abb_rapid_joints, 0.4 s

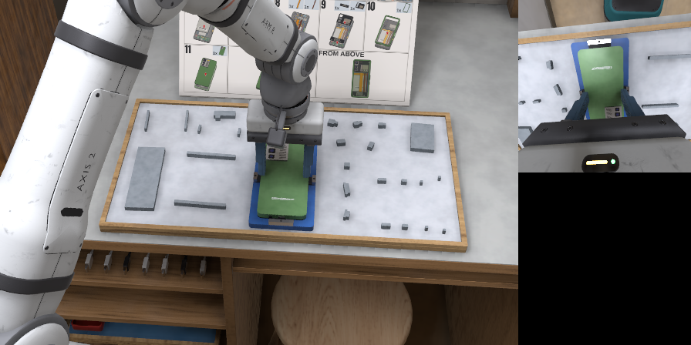R joints 24 36 105 0 38 -30, 544 -213 55, 0 0 -100, -11 99 0, 59. Torso joints 534. Base. Camera -281 -346 912, 68 14 -72, 19 -98 -1
MoveAbsJ [23.8,36.1,105.3,0.2,38.4,-30.4], vmax, fine, tool0;
g_MoveTo 59.1;
Set_torso [534.5];
Set_base [0.0,0.0,0.0];

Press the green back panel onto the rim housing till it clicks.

MoveAbsJ [24.1,25.3,110.2,0.2,44.5,-30.6], vmax, fine, tool0;
g_MoveTo 99.6;
